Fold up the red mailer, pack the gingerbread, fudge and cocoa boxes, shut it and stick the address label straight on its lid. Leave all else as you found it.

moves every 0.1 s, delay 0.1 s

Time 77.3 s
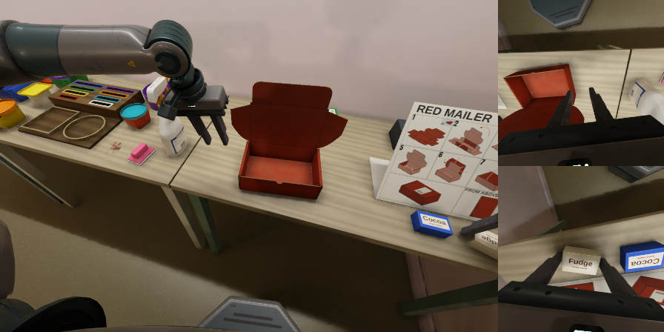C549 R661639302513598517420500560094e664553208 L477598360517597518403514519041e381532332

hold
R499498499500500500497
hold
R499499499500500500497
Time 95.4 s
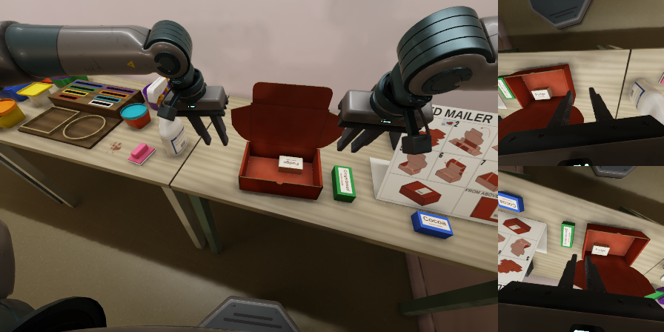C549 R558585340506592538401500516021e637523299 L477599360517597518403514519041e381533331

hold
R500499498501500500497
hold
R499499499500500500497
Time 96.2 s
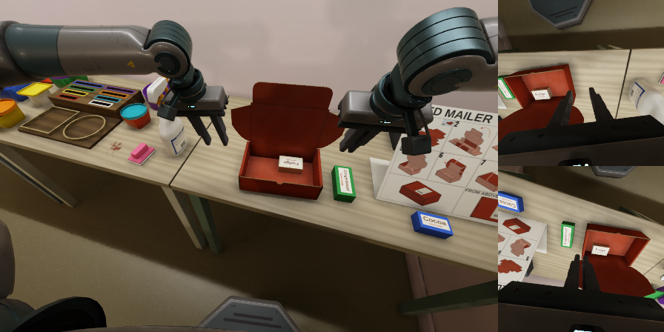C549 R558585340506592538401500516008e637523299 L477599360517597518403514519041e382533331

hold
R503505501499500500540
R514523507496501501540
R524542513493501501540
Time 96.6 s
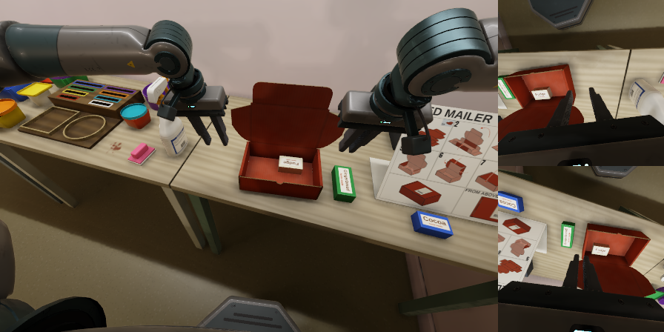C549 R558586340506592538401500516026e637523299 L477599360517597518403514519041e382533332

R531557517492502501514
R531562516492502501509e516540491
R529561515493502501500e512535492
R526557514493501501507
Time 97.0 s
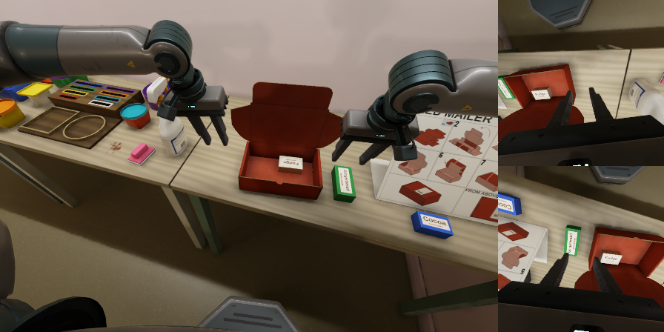C549 R567604346505596529402500518060e642535296 L476599360517597518403514519041e381533331

R525555513494501501500
R522551511495501501504
R516540508497501501500
R509527504
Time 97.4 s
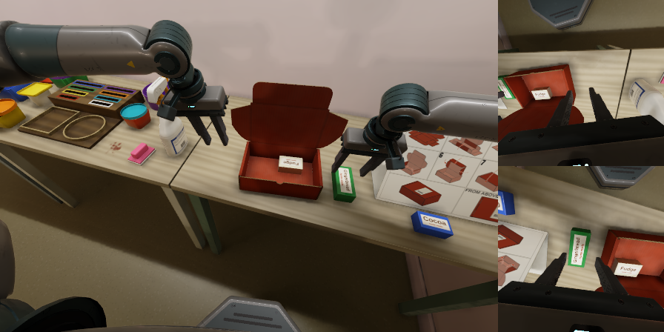C549 R574620350504597522402500519071e645545294 L477599360517597518403514519041e381533331

R504513501499500500500
hold
R500500500500500500500
hold
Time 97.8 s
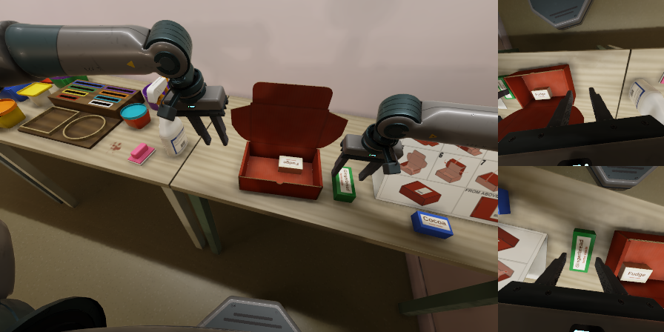C549 R577627351504598520402500519071e646549293 L477599360517597518403514519041e381533331

hold
R499499499
R499500499
R499512499
R499529499500501500500
R500535499
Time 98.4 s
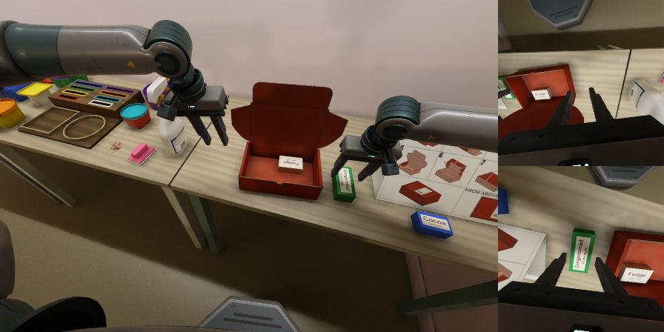C549 R577628351504598521402500519071e646549293 L477599360517597518403514519041e381533332

R500528499e498513503
R500516499
hold
hold
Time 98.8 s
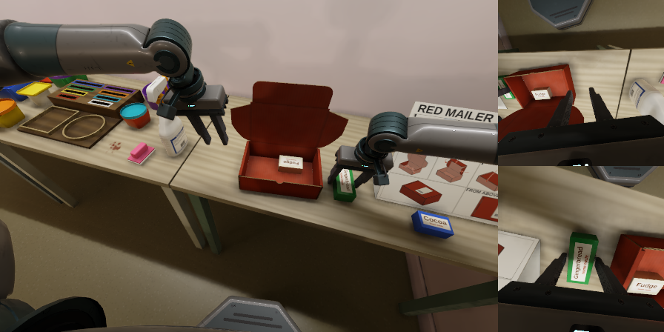C549 R577637351504598520402500520071e645553294 L477598360517597518403514519041e381532331

R499499499500500500497
R500499499500500500496
hold
R500499499500500500497
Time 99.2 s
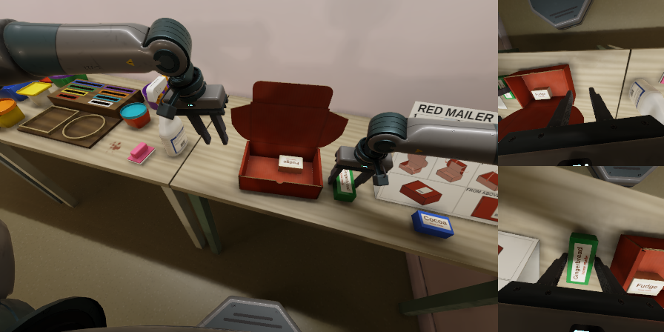C549 R577638351504598520402500520067e645553294 L477598360517597518403514519041e381532331

hold
R499499499500500500497
hold
R500499499500500500497
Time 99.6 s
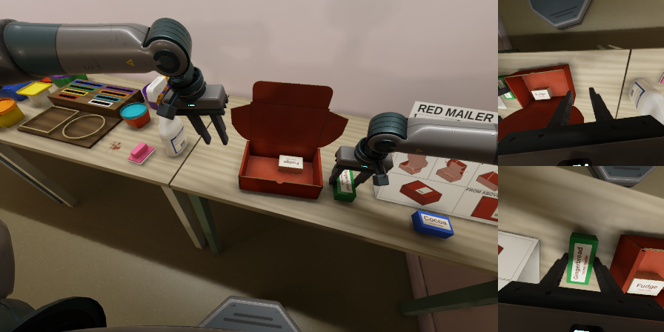C549 R577638351504598520402500520061e645553294 L477598360517597518403514519041e381532331

R500499499
R500499499500500500497
hold
R499499499501500500497
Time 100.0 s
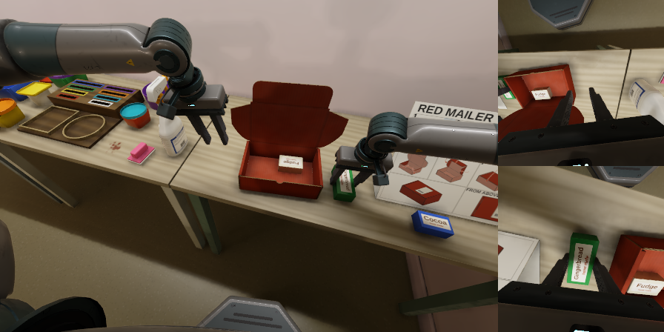C549 R577638351504598520402500520056e645553294 L477598360517597518403514519041e381532331

hold
hold
R500500499500500500500
hold
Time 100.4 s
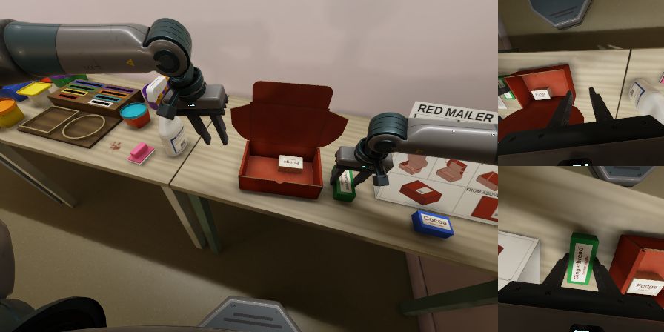C549 R577637351504598520402500520055e645553294 L477598360517597518403514519041e381532331

hold
R499476499
R496452500
R490432502
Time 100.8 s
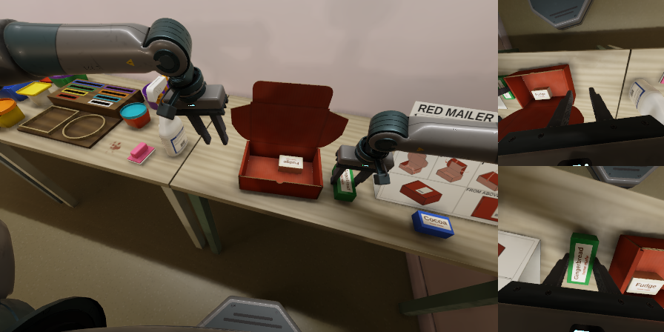C549 R577635351504598520402500520055e645553294 L476598360517597518403514519041e381532331

R482428503e490463511
R469434506500499500500e481463521
R456443510e468466533
R443459513500498500500e457473542
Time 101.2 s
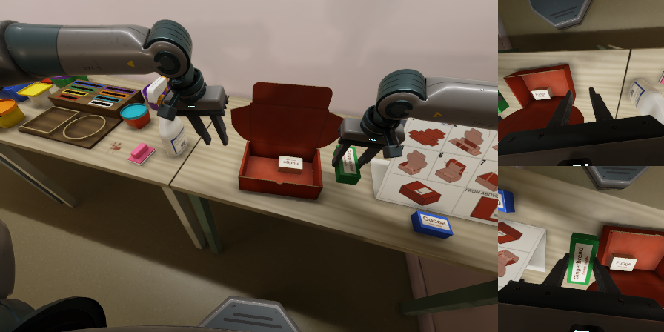C549 R570613353504598521402500520055e643542296 L476599360517597518403514519041e381533332

R434473515
R430485516
R429492516500499500500
R431498515
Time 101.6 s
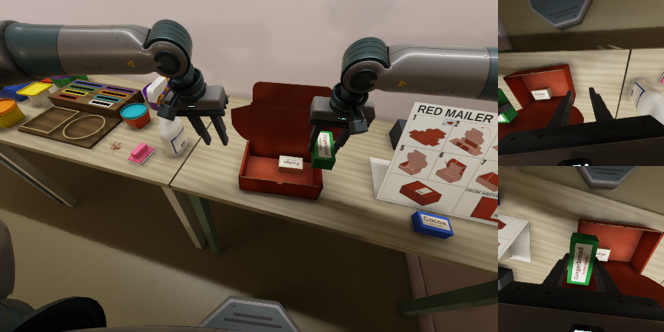C549 R549604358504598520402500518055e628534311 L477599360517597518403514519041e382533331

R433502514
R435507514501499500500
R437512514
R440518513e443509526
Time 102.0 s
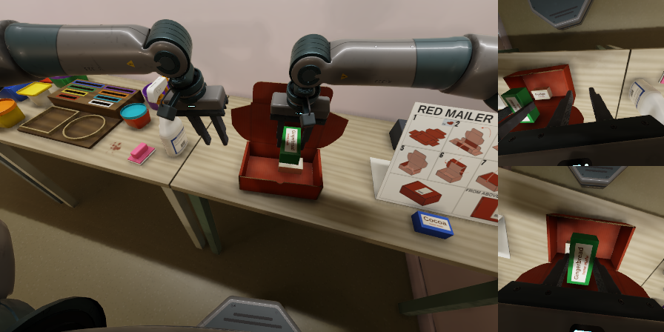C549 R527606363504598520402501518055e608534324 L477598359517597518403514519041e382532331

R446522512501499501500
R461521508
R478518504
R491512501
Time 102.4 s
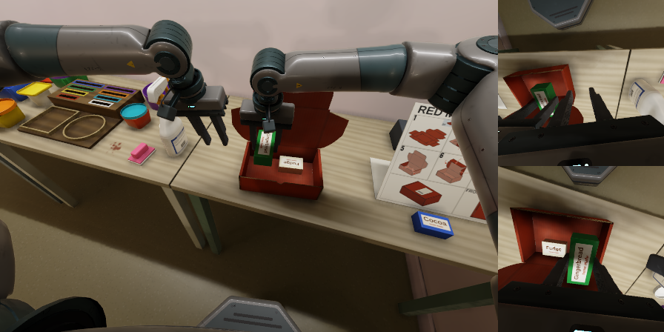C549 R512612367504598520401500517055e591538331 L477599359517597518403514519041e382533331

hold
hold
hold
hold
hold
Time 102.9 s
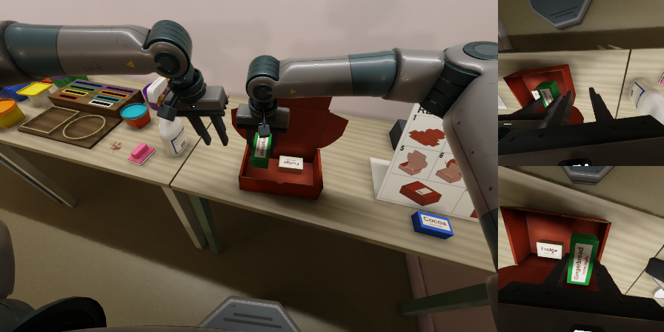C549 R509615367503598521401500517055e589540332 L477599359517597518403514519041e382533331

hold
R502498500
R503498500
hold
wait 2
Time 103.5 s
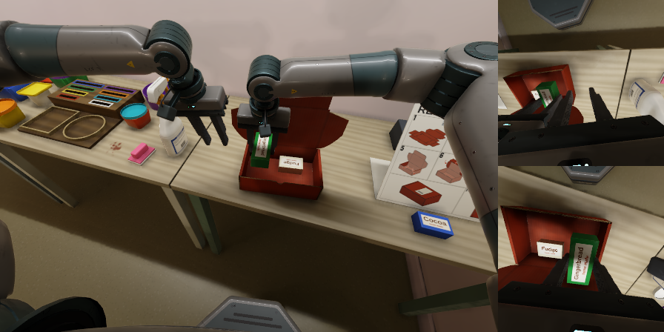C549 R510615368503598521401500517055e589540332 L477599359517597518403514519041e382533331

hold
R502515510500499500500
R503531520
R503546517
R502549506
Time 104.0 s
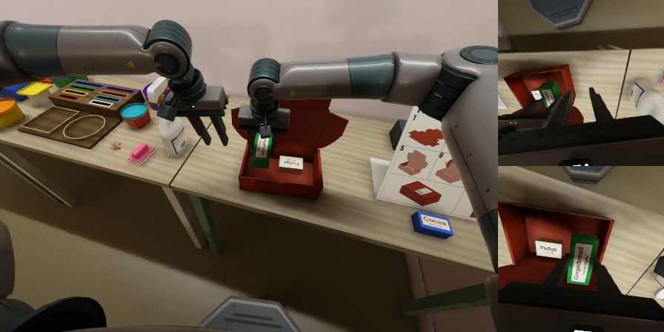C549 R510619371503598521401500516055e589543333 L477599360517597518403514519041e382533331

R501546498500500500496
R501537497500500500509
R501524498
R501513498
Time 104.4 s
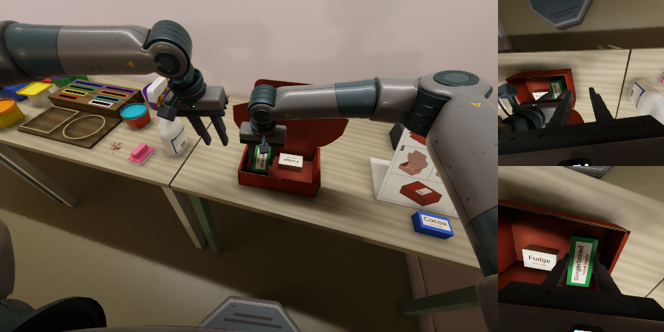C549 R510635372503598520401500516054e588552333 L477599359517597518403514519041e382533331

R501504498
R501499499501500500510
R501499499501500500508
R501493499
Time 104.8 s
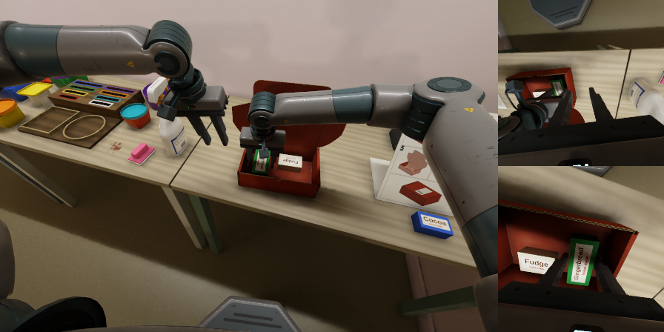C549 R510638372503598520401500516065e587554333 L477599359517597518403514519041e382533331

R501474499
R502451498
R506435496
R514432492
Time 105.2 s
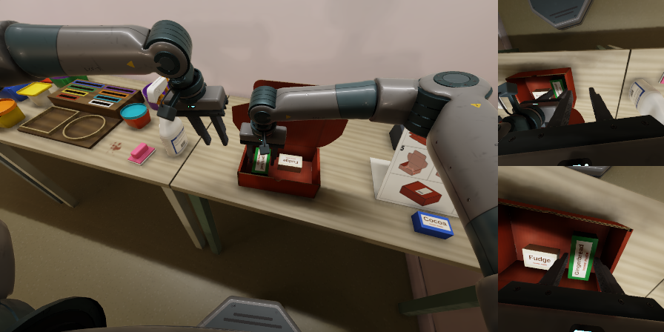C549 R510634372503598521401500516063e588550333 L477599359517597518403514519041e382533331

R532449484499501500503
R549468476499502500505
R562484470499503500500
R567490468500503500503e562492469
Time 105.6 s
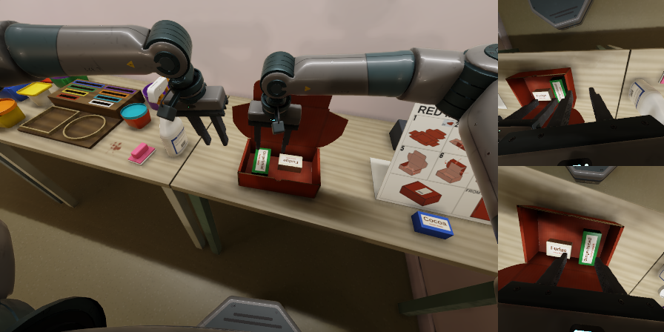C549 R517614369503598521401500516068e598539329 L477599359518597518403514519041e382533331

R568492467
R568492466499502500503
R567491466499502499500
R567491466499503499500
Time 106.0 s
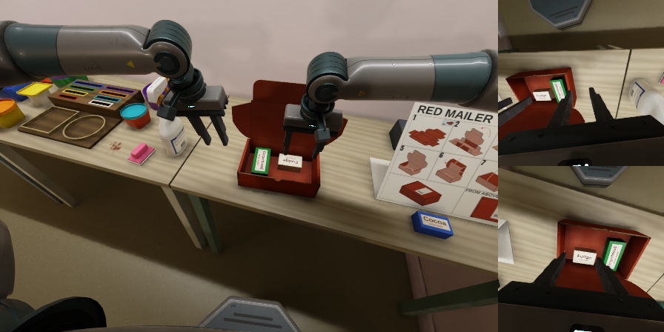C549 R540610358503598521402499519074e619537318 L477599359517597518403514519041e382533331

R567492467
R568494467500503500505e555502443
R567498467e552502439
R566503467500502500503
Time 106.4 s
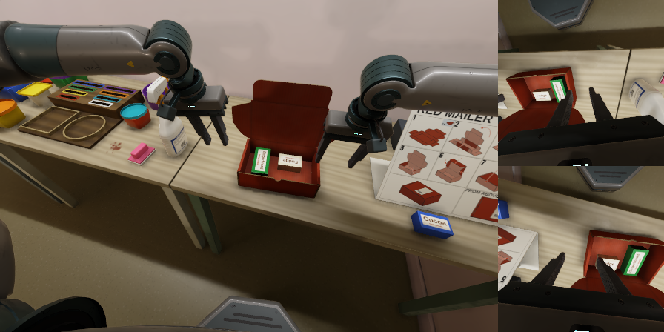C549 R563608348504598521402500522079e638537301 L477599360517597518403514519041e381533331

R564508468499502499500
R563512469499503499503
R561515470
R561516470
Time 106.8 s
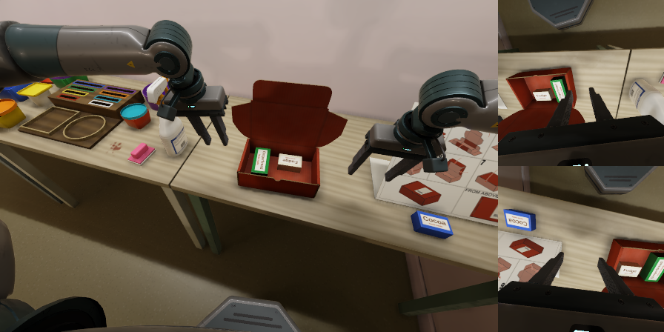C549 R584610338505598521403500524085e653540280 L477599360517597518403514519041e381533332

R561516470500502500500
R561516469500503500505
R561516469
R561516470500502499503
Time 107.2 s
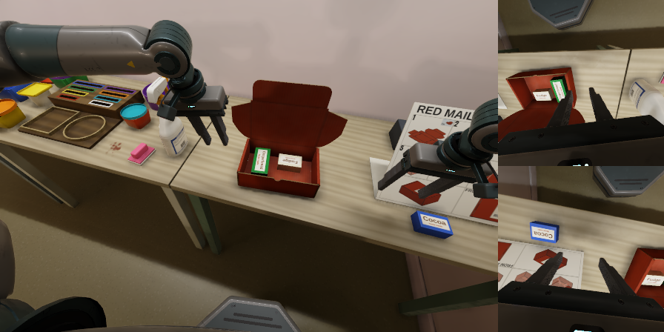C549 R604616328505598520404499526090e663546256 L476599360517597518403514519041e381533332

R559519470500502499500
R554521473500502499500
R539522480
R522520488
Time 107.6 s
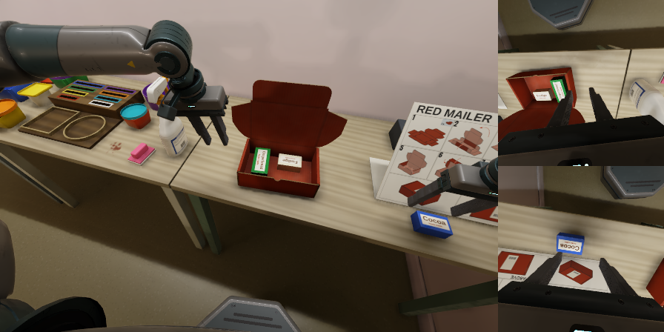C549 R624622319505598520404499528093e666550233 L476599360517597518403514519041e381533332

R509514494
R503507498500501499503
hold
R499499499
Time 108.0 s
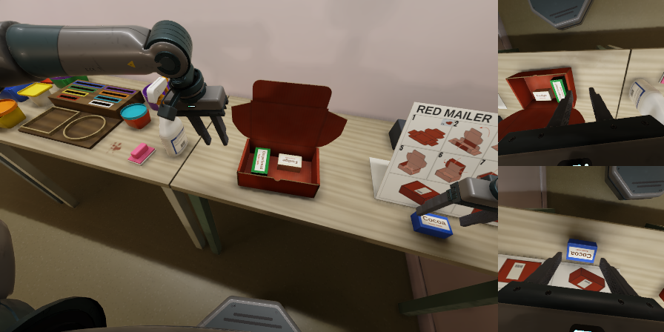C549 R630628316506598520404500529096e666551228 L476599360517597518403514519041e381533332

R499498499500500500500
hold
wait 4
R497499499
hold
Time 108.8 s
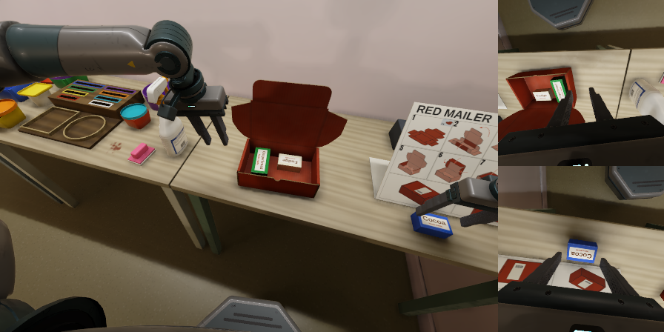C549 R630628316506598520404500530096e666551228 L476599360517597518403514519041e381533332

hold
hold
hold
R499517499
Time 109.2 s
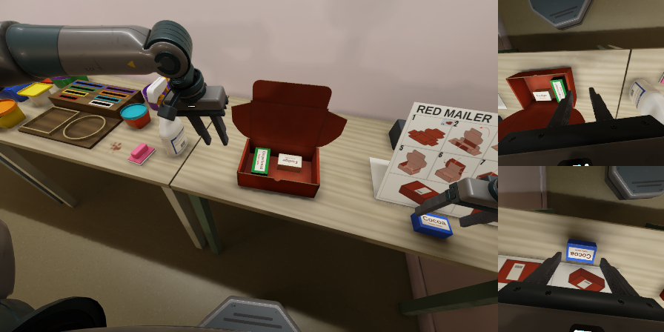C549 R629628316506598520404500530096e666551228 L476599360517597518403514519041e381533332

R499532498
R499535498
R499525499
hold
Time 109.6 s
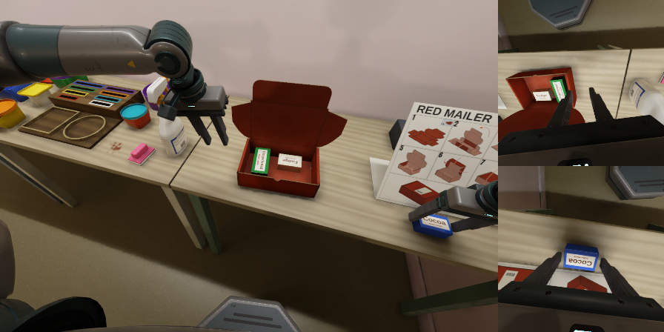C549 R629637315506598520404500530096e666552229 L476599360517597518403514519041e381533332

hold
R499500499
R499500499500500500497
hold
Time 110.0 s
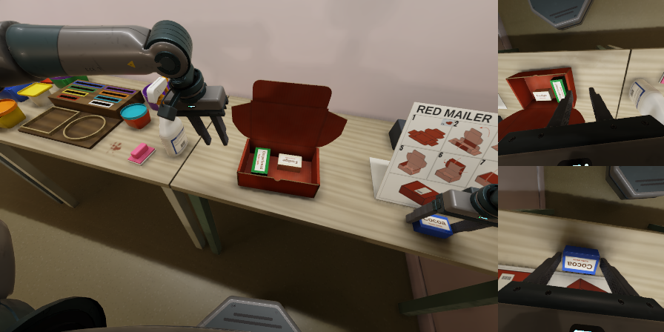C549 R629639316506598520404500530095e666553230 L476599360517597518403514519041e381533332

R499499499500500500497
hold
R499498499500500500497
hold
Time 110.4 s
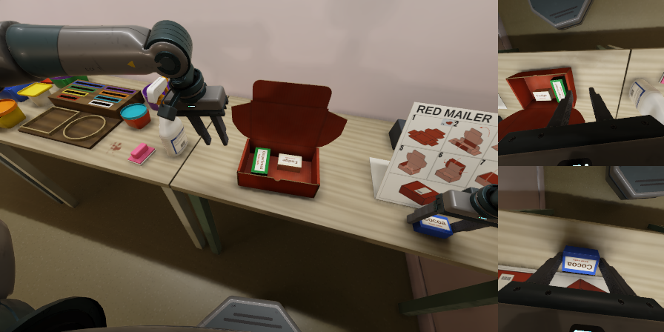C549 R629639316506598520404500530087e666553230 L476599360517597518403514519041e381533332

R499499500500500500497
hold
R499499499500500500497
hold
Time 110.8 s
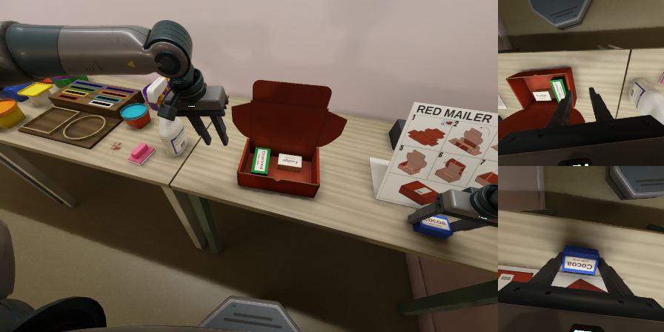C549 R629639316506598520404500530081e666553230 L476599360517597518403514519041e381533332

R499499499500500499497
hold
R499499499500500500497
hold
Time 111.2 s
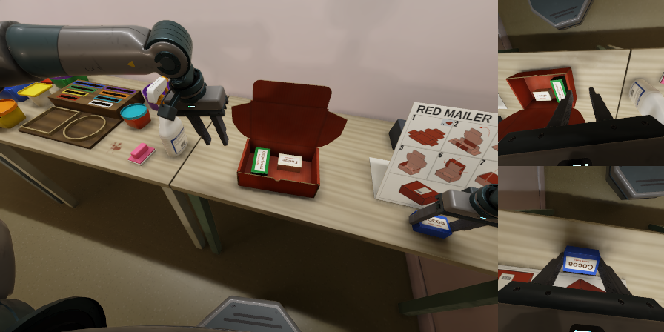C549 R629639316506598520404500530079e666553230 L476599360517597518403514519041e381533332

hold
hold
R487479505
R474460511500499500500
R457451518e498489539 Le502501501
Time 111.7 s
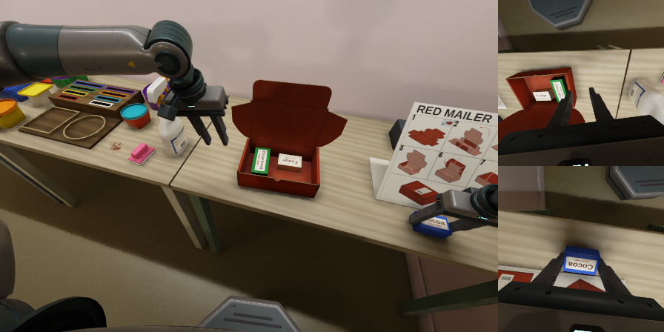C549 R629639315506598519404500530078e666553231 L476599360517597518403514519041e381533332

R447455521500498499500e495486554
R441462524500497499500e491483566
R438467525500497500500
R436469525500497500500
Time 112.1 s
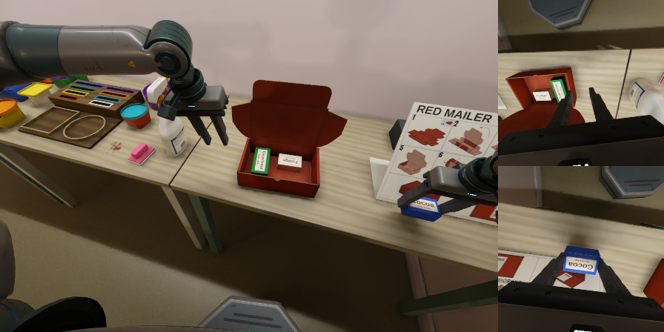C549 R616625321506598520404500528078e665549246 L476599360517597518403514519041e381533332

R435471525500497500500
R433474526500497500500e471480576
R432477527500497501500e465480575
R432483528500497500500e459482575
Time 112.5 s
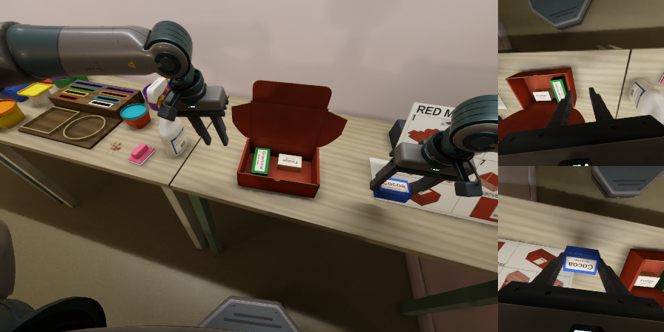C549 R592614331506598520403500525078e658543270 L476599360517597518403514519041e381533332

R431488528500497500500e456486572
R430495527501497500500e451490569
R430499527501497501500
R430502527501497501500
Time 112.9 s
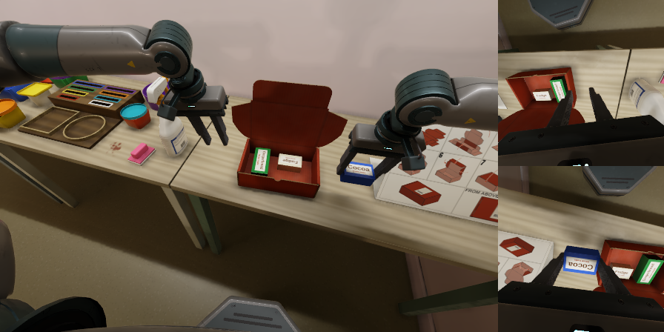C549 R570610341505598520402501521078e644538294 L477599360517597518403514519041e381533332

R431504528500497501500
R431506528500497501500
R434509526500497500500e441504546
R448512520e453505534
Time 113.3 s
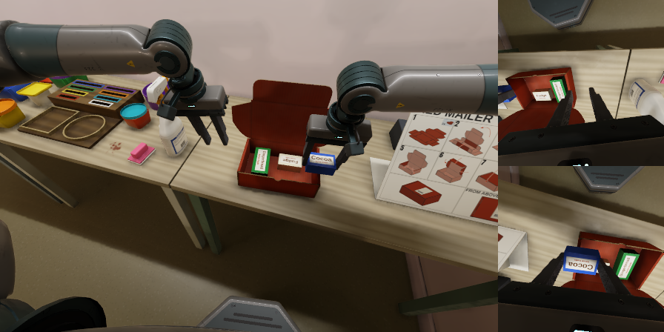C549 R548611350504598520402501518078e626537313 L477598360517597518403514519041e382533331

R466513513
R484510506501499501500
hold
hold
